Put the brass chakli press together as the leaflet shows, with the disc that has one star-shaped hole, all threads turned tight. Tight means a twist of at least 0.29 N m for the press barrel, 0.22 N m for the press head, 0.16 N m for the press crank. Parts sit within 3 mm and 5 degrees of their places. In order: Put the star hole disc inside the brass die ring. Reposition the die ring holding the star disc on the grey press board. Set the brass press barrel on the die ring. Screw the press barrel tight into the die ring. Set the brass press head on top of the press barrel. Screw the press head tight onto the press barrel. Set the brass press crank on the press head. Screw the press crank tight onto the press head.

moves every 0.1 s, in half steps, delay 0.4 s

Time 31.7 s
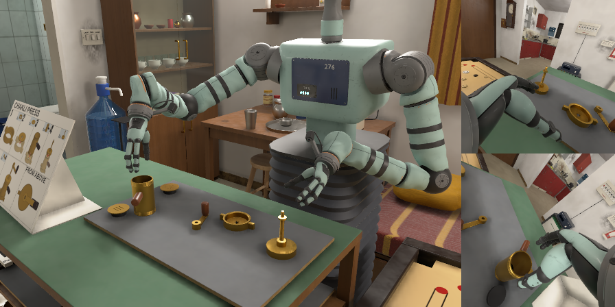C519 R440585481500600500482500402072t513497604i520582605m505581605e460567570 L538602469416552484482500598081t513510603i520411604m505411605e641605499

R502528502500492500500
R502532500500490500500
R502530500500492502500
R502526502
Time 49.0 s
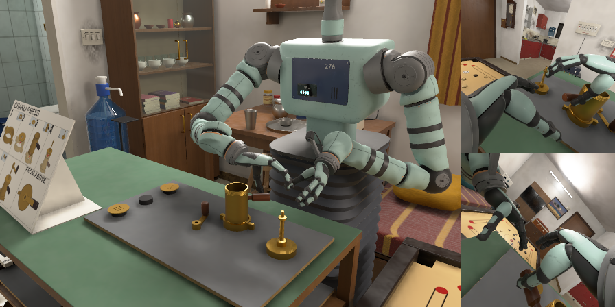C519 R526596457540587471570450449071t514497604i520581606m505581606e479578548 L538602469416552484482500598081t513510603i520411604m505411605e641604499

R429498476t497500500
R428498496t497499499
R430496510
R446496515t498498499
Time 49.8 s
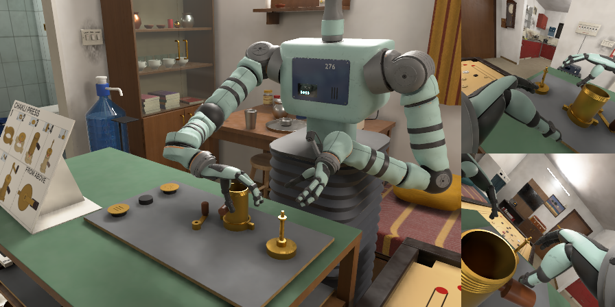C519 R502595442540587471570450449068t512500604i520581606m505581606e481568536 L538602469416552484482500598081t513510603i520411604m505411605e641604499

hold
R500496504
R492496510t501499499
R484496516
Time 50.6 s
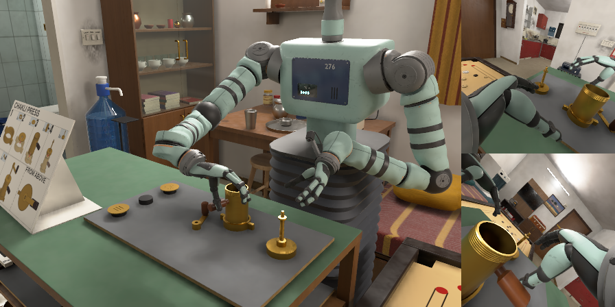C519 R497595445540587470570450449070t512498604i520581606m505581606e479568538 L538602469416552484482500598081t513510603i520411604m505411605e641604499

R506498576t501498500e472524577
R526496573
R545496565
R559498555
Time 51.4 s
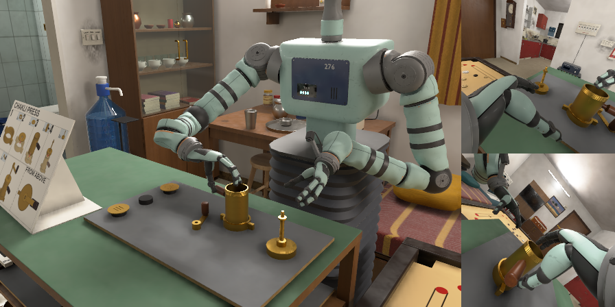C519 R498595471539587470570451448072t512497604i520581606m505581606e469578567 L538602469416552484482500598081t513510603i520411604m505411605e641604499

R567496463t501503500
R559498449t501503500
R543498437
R524496429t500502500
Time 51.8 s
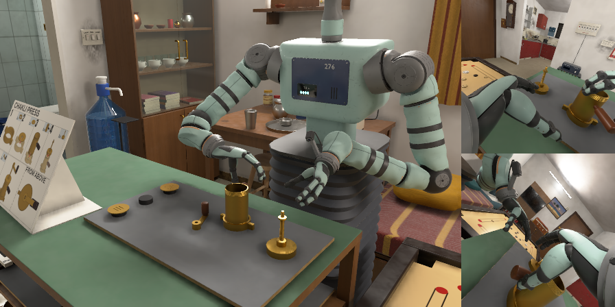C519 R516595473540587471570451449073t513496605i520581606m505581606e472582566 L538602469416552484482500598081t513510603i520411604m505411605e641604499

R504496426t500502500
R486498428t499502500
R469496439
R457496449
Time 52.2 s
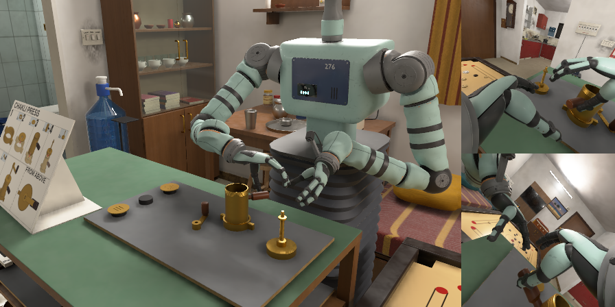C519 R525596461540587471570450449071t514498604i520581606m505581606e479581552 L538602469416552484482500598081t513510603i520411604m505411605e641605499

R459496465t498500500
R472496483
R484496494t499499500
Rt499499500
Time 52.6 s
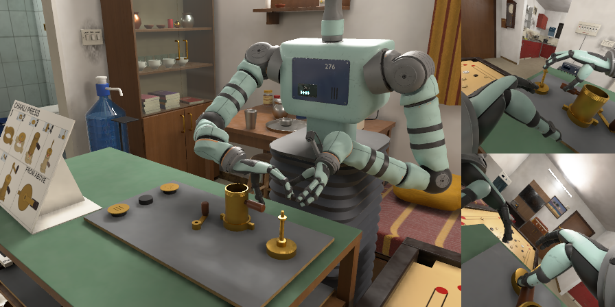C519 R521596446541587471570450449069t514499604i520581606m505581606e483575539 L538602469416552484482500598081t513510603i520411604m505411605e641604499

Rt499498500
hold
L498498502
Rt499498500 L488500500
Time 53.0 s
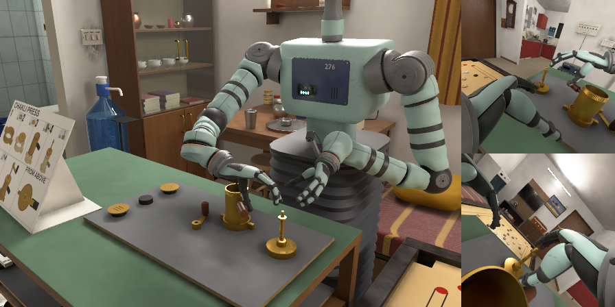C519 R516595442540587471570450449069t513500605i520581606m505581606e484572537 L538602469416552484482500598081t513510603i520411604m505411605e641604499

L474504497
L450514491
L428522488e432510485
Rt499498499 L418526488502498500500e422508482
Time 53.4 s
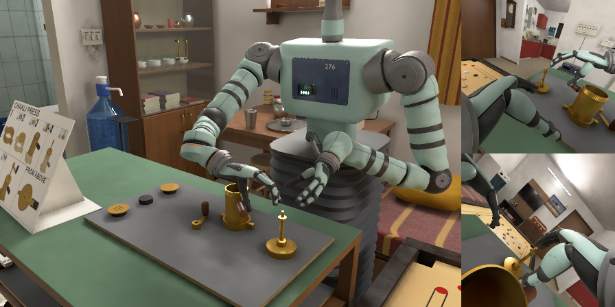C519 R516595442540587470570450449069t513499605i520581606m505581606e484572537 L537602469416552484482500598081t513510603i520411604m505411605e640605499

L416530488
L424528488500500500500
L438526489
L452522493
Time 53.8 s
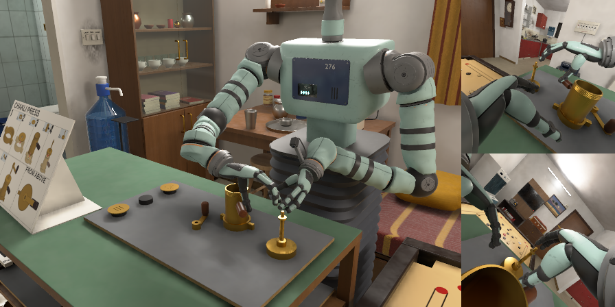C519 R516596442540587470570450449070t513499605i520581606m505581606e484573537 L523608466416552484481500598081t513510603i520411604m505411605e626607496

L464518495e466494485
Rt500498500 L476512497
L484508498
hold
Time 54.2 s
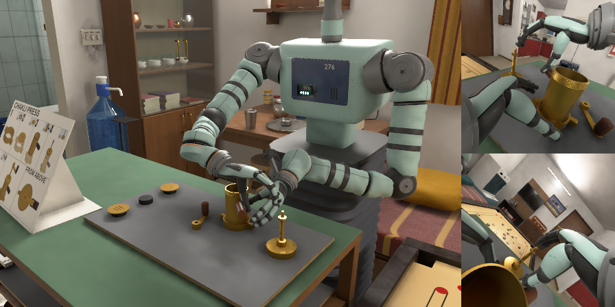C519 R516596442540587470570450449070t512498604i520581606m505581606e484573537 L508614463416552484481500598081t513510603i520411604m505411605e613606494

hold
hold
hold
hold
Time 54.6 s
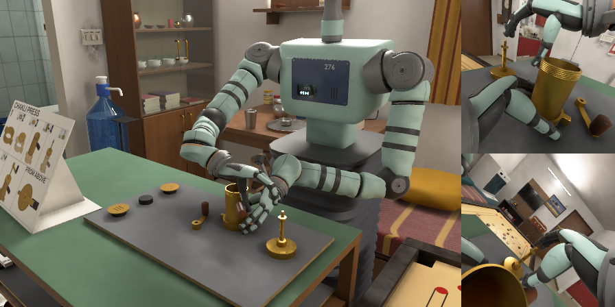C519 R516595442540587470570450449071t512497605i520581606m505581606e484573537 L504617462416552484481500598081t513510603i520411604m505411605e609606493

Rt500500499 L500496502
hold
L500498502
Rt500500501 L500498502
Rt500500501
Lt500498501i500505501m500502500
Lt500493501i500510501m500508500
Lt500488501i500514501m500512500
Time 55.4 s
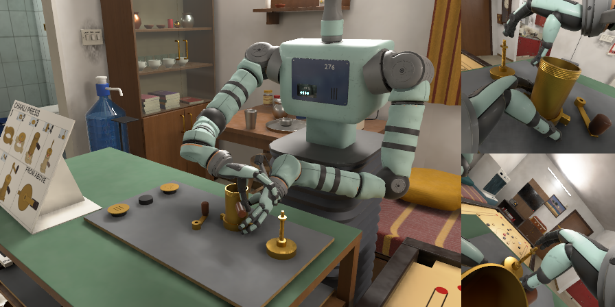C519 R515596442540587470570450449071t513498604i520581606m505581606e484573537 L504617463416552484481500598081t513510603i520411604m505411605e609606493

Lt500488501i500511500m500512500
Li500499500m500506500
Lt500504499i500501500m500501500
L500498502t500494501i499508501m500506500
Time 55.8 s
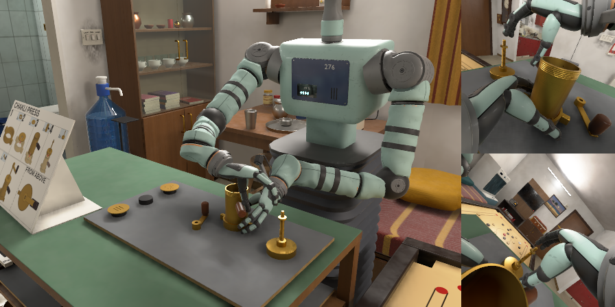C519 R515595442540587470570450449071t513498605i520581606m505581606e484573537 L504617463416552484481500598074t513506604i520421606m505418605e609606493

Lt500477502i499516500m500513499
Lt501462499i499520499m499519497
hold
R498496500 Lt502463497i498519499m499518497
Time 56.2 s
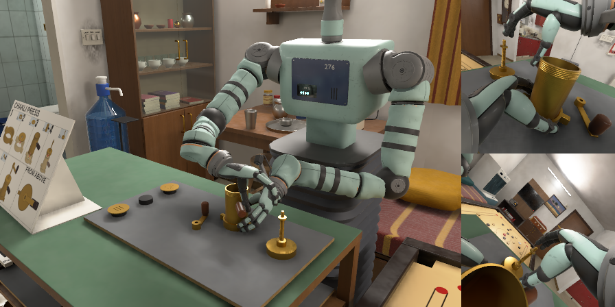C519 R516595442540587470570450449071t513497605i520581606m505581606e484573537 L504617462416552484481500598068t513502605i520422605m506422605e609606493

R494496498 Lt503464496i497516499m500519497
R488498496 Li497514499
R480498496 Lm501520496
R476498497
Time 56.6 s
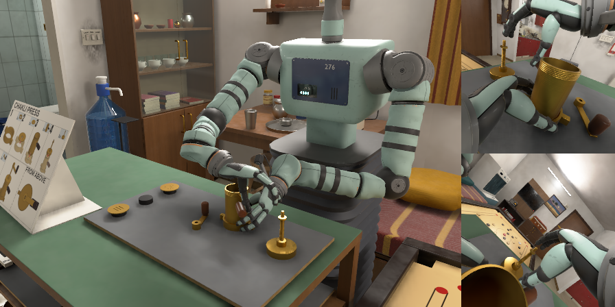C519 R515595442540587470570450449070t513498605i520581606m505581606e484573537 L504616463416551484481500598060t512498606i522428606m504423605e609606493

R476496497t497498499
R476496501t496498499
R474498503
R474498505t496497499
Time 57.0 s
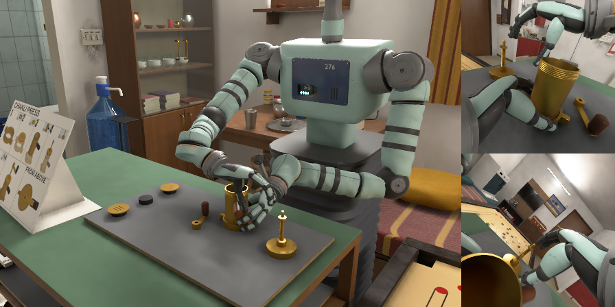C519 R511595441540587470570450449069t515499605i520581606m505581606e484571535 L504616463416551484481500598060t512498606i522428606m505423605e609606493

R474496505t495496499
R474498507t496495499 Lt504465497i496514499
R476498511t497495499
R478498514
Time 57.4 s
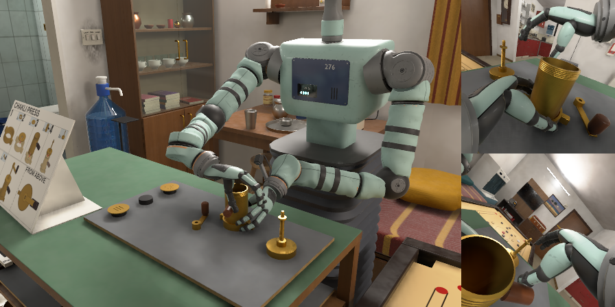C519 R505595441540587470570450448068t513500605i520581606m505581606e483569535 L504616463416551484481500598060t512498606i522428606m505423605e609606492

R478498514
R478498516t497494499
R482498516
R486498514t498492499
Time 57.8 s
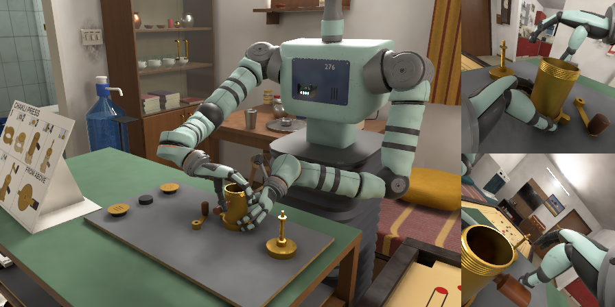C519 R501595442540587470570450449068t512500605i520581606m505581606e481569536 L503616463416551484482500598060t512498606i522428606m505423605e609606492

R490498510t499491498
R494498508t499489498 Lt505465497
R496498506t499488497
Rt500486497
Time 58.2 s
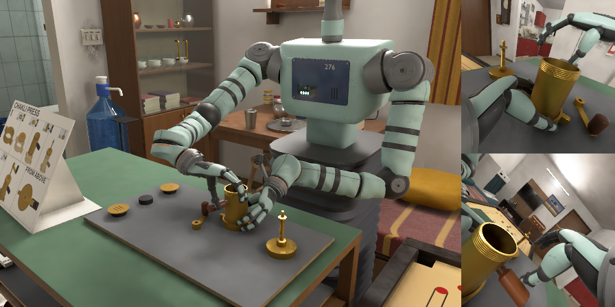C519 R497595445540587470570450449066t511503605i520581606m505581606e479569538 L503616463416551484482500598060t512499606i522429606m505423605e609606492

Rt500485497
R498496504t501482496i500502500m501502500
R500492502t501480496i500504500m501504500
R502484502t501479495
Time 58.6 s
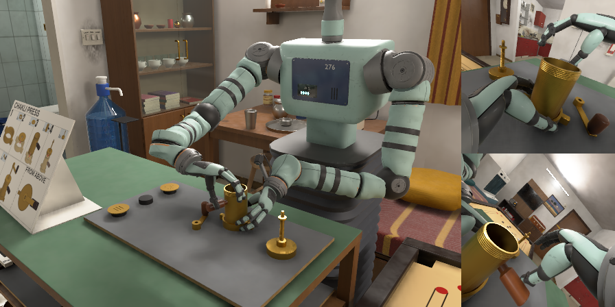C519 R496595445540587470570450449066t511503605i520581606m505581606e479569538 L503616463416551484482500598060t513499606i522429606m505423605e609606492

R508472498500504502500t501481494
R520462494502508506500 Lt506464497i495514499m500519497
R538464489504522514500
R556472483504536522500t501504502
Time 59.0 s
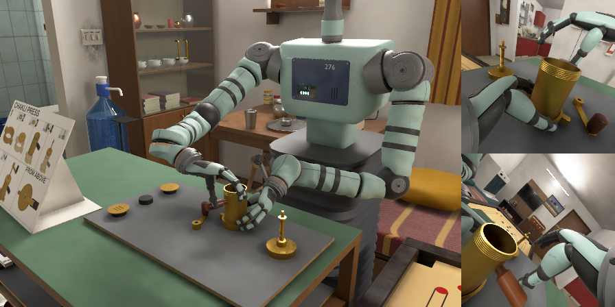C519 R497594445540586470570450449077t512495605i521585605m506584606e479569538 L503616463415551485483500598060t512499606i522429606m505424605e609606492

R576490480507550530500t500511505
R592508478509560536500t500512505
R598524476511562540500
R593532472515564540500e588512428
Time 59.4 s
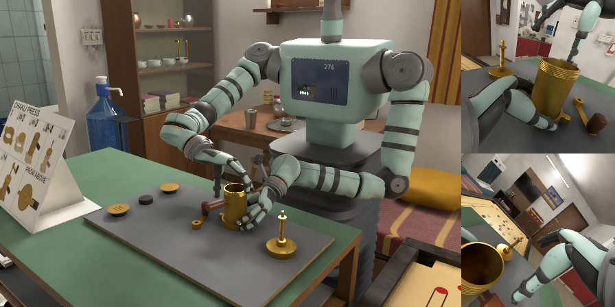C519 R503588442526591467565459436080t513481600i521585605m506585606e475568541 L503616463416551484482501598060t514499606i521428606m505424605e609606492

R581536470517562536500t500502501
R571538474517554530500
R554536483515540524500e595484444
R532534489512526516500e563474461
